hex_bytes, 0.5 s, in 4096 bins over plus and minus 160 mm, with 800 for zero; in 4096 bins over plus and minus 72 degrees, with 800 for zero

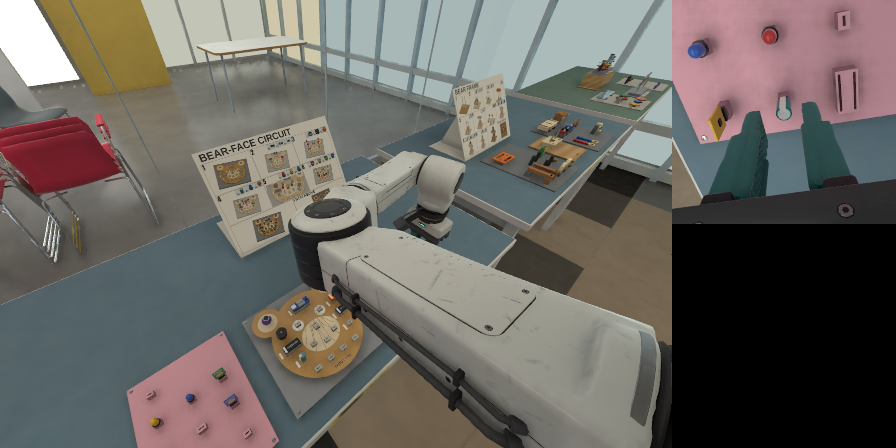R 217 519 466, 0 100 0, -63 0 77, 28. Base. Camera 585, 0 67 74, 100 0 0

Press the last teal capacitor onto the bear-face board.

7FF8048A2800800800B26800800800
